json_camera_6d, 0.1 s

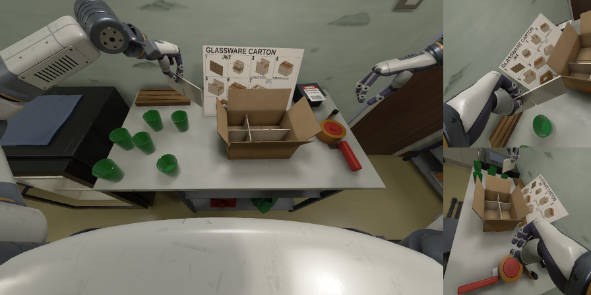R 458 -152 464, -12 70 71, -86 -43 28, 10, tips 15 34 124, 21 59 125, 4 59 125, -12 60 122, -28 62 109. L -148 -237 499, 9 40 91, -55 78 -29, 0, tips 14 -39 124, 23 -51 126, 6 -53 124, -10 -42 56, -22 -42 51. Base. Head 0 57. Camera 556, 0 -54 -84
{"right": {"position": [0.458, -0.152, 0.464], "rotation": [-0.497, 0.571, -0.653, -0.859, -0.432, 0.277], "gripper": 0.010, "thumb": [0.015, 0.034, 0.124], "index": [0.021, 0.059, 0.125], "middle": [0.004, 0.059, 0.125], "ring": [-0.012, 0.060, 0.122], "little": [-0.028, 0.062, 0.109]}, "left": {"position": [-0.148, -0.237, 0.499], "rotation": [0.828, 0.478, -0.293, -0.554, 0.781, -0.290], "gripper": 0.000, "thumb": [0.014, -0.039, 0.124], "index": [0.023, -0.051, 0.126], "middle": [0.006, -0.053, 0.124], "ring": [-0.010, -0.042, 0.056], "little": [-0.022, -0.042, 0.051]}, "base": [0.000, 0.000, 0.000], "head": [0.000, 1.000]}

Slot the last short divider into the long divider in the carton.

{"right": {"position": [0.458, -0.152, 0.465], "rotation": [-0.497, 0.571, -0.653, -0.859, -0.432, 0.276], "gripper": 0.010, "thumb": [0.015, 0.034, 0.124], "index": [0.021, 0.059, 0.125], "middle": [0.004, 0.060, 0.125], "ring": [-0.012, 0.060, 0.122], "little": [-0.028, 0.062, 0.109]}, "left": {"position": [-0.093, -0.229, 0.494], "rotation": [0.771, 0.540, -0.339, -0.629, 0.731, -0.266], "gripper": 0.000, "thumb": [0.017, -0.052, 0.119], "index": [0.021, -0.044, 0.123], "middle": [0.005, -0.050, 0.122], "ring": [-0.010, -0.042, 0.057], "little": [-0.021, -0.041, 0.051]}, "base": [0.000, 0.000, 0.000], "head": [0.001, 1.000]}
